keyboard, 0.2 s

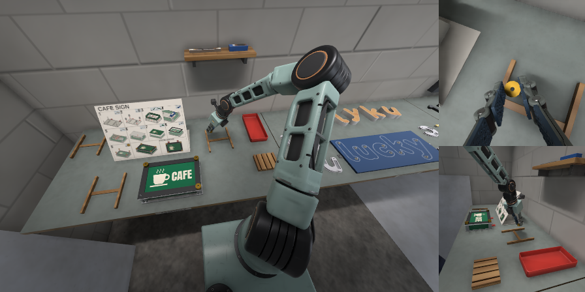R -51 611 639, -35 88 33, 68 -1 74, 25. Base. Head -8 50. Camera 691, 0 77 64, 100 0 0

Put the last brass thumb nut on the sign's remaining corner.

> a29 r6 s38 q8 x23
